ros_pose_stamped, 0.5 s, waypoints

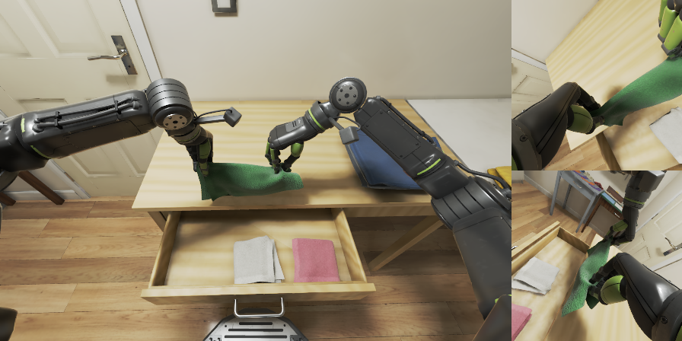R 462 -60 946, -7 10 -99, 1 100 10, 2, tips 14 35 125, 22 53 126, 1 51 127, -13 47 122, -28 49 109. L 464 128 938, -26 1 -96, -96 1 26, 0, tips 15 -37 124, 21 -52 126, 5 -49 126, -13 -47 122, -28 -88 110. Base. Head 0 49. Camera 102 0 1347, 66 0 -75, 0 -100 0
right_pose: {position: {x: 0.4616, y: -0.0601, z: 0.9464}, orientation: {x: -0.002, y: -0.998, z: -0.048, w: 0.033}}
right_gripper: {position: 0.0019}
right_thumb: {thumb_x: 0.0137, thumb_y: 0.0351, thumb_z: 0.1249}
right_index: {index_x: 0.0221, index_y: 0.0531, index_z: 0.1265}
right_middle: {middle_x: 0.0011, middle_y: 0.0509, middle_z: 0.1268}
right_ring: {ring_x: -0.0129, ring_y: 0.0471, ring_z: 0.1221}
right_little: {little_x: -0.0276, little_y: 0.0487, little_z: 0.1093}
left_pose: {position: {x: 0.4645, y: 0.1283, z: 0.9378}, orientation: {x: 0.697, y: -0.704, z: -0.096, w: 0.092}}
left_gripper: {position: 0.0000}
left_thumb: {thumb_x: 0.0150, thumb_y: -0.0367, thumb_z: 0.1244}
left_index: {index_x: 0.0211, index_y: -0.0515, index_z: 0.1260}
left_middle: {middle_x: 0.0045, middle_y: -0.0486, middle_z: 0.1260}
left_ring: {ring_x: -0.0126, ring_y: -0.0471, ring_z: 0.1219}
left_little: {little_x: -0.0281, little_y: -0.0879, little_z: 0.1097}
base: {forward: 0.0000, left: 0.0000, turn_left: 0.000}
head: {pan: 0.001, tilt: 0.852}

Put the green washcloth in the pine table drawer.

right_pose: {position: {x: 0.4659, y: -0.0634, z: 0.9085}, orientation: {x: -0.003, y: -0.999, z: -0.021, w: 0.035}}
right_gripper: {position: 0.0000}
right_thumb: {thumb_x: 0.0194, thumb_y: 0.0740, thumb_z: 0.1056}
right_index: {index_x: 0.0189, index_y: 0.0297, index_z: 0.1152}
right_middle: {middle_x: 0.0051, middle_y: 0.0379, middle_z: 0.1201}
right_ring: {ring_x: -0.0128, ring_y: 0.0469, ring_z: 0.1220}
right_little: {little_x: -0.0277, little_y: 0.0490, little_z: 0.1092}
left_pose: {position: {x: 0.4627, y: 0.1294, z: 0.8949}, orientation: {x: 0.692, y: -0.701, z: -0.122, w: 0.122}}
left_thumb: {thumb_x: 0.0197, thumb_y: -0.0726, thumb_z: 0.1061}
left_index: {index_x: 0.0190, index_y: -0.0291, index_z: 0.1149}
left_middle: {middle_x: 0.0048, middle_y: -0.0382, middle_z: 0.1199}
left_ring: {ring_x: -0.0127, ring_y: -0.0473, ring_z: 0.1220}
left_little: {little_x: -0.0278, little_y: -0.0887, little_z: 0.1097}
base: {forward: 0.0000, left: -0.0002, turn_left: 0.000}
head: {pan: 0.000, tilt: 0.852}
